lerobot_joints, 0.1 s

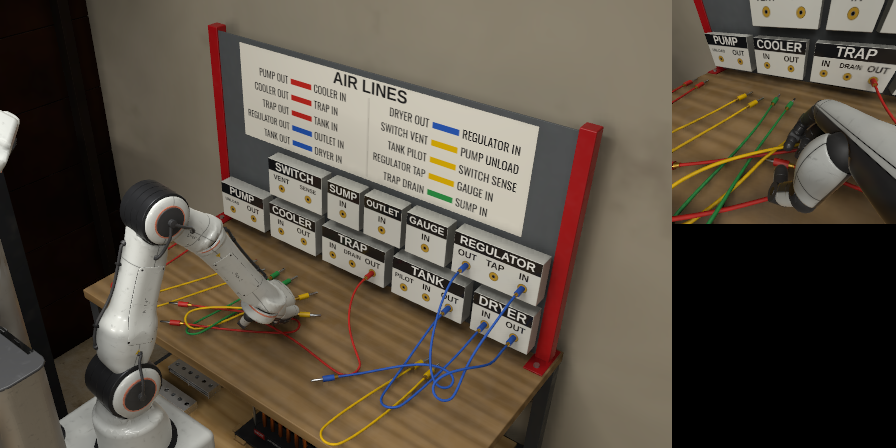R joints 7 14 136 -68 -38 99, 542 124 18, -4 55 -84, 100 6 -1, 15, tips 24 41 154, 24 92 157, 9 61 105, -14 57 94, -31 55 84. Torso joints 439. Base. Camera -509 -989 1251, 66 53 -53, 62 -78 0
{"j1.pos": 6.6, "j2.pos": 13.7, "j3.pos": 136.4, "j4.pos": -68.3, "j5.pos": -38.3, "j6.pos": 98.5, "grip.pos": 11, "thumb_x.pos": 24.2, "thumb_y.pos": 40.8, "thumb_z.pos": 154.3, "index_x.pos": 24.3, "index_y.pos": 91.9, "index_z.pos": 156.7, "middle_x.pos": 9.2, "middle_y.pos": 61.5, "middle_z.pos": 105.0, "ring_x.pos": -14.0, "ring_y.pos": 57.0, "ring_z.pos": 93.7, "little_x.pos": -30.6, "little_y.pos": 55.1, "little_z.pos": 84.3, "t1.pos": 438.5, "forward.pos": 0.0, "left.pos": 0.0, "turn_left.pos": 0.0}

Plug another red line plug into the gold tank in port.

{"j1.pos": 6.6, "j2.pos": 16.2, "j3.pos": 136.4, "j4.pos": -64.0, "j5.pos": -38.9, "j6.pos": 94.0, "grip.pos": 8, "thumb_x.pos": 24.2, "thumb_y.pos": 41.9, "thumb_z.pos": 154.3, "index_x.pos": 25.3, "index_y.pos": 86.9, "index_z.pos": 156.7, "middle_x.pos": 9.2, "middle_y.pos": 61.5, "middle_z.pos": 104.9, "ring_x.pos": -14.1, "ring_y.pos": 57.8, "ring_z.pos": 93.1, "little_x.pos": -30.3, "little_y.pos": 55.0, "little_z.pos": 84.3, "t1.pos": 438.6, "forward.pos": 0.0, "left.pos": 0.0, "turn_left.pos": 0.0}
